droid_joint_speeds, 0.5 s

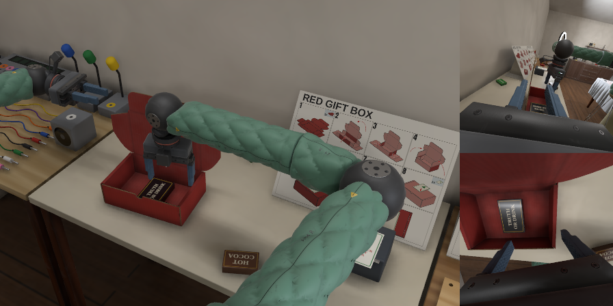R joints 90 37 -91 103 -93 86 -109, 791 -96 121, 6 2 -100, -10 -100 -3, 96. L joints 92 34 -104 61 8 79 79, 957 129 249, -26 -96 -3, -97 26 0, 36. Torso joints 592. Base. Camera -173 -366 948, 79 10 -60, 12 -99 -1

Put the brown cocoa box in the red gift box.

[-0.03, 0.49, -0.01, 0.45, 0.03, 0.05, -0.21, 0.01, 0.00, 0.00, 0.00, -0.01, 0.00, 0.00, 0.00, 0.67, 0.002, 0.000, 0.000, 0.002]
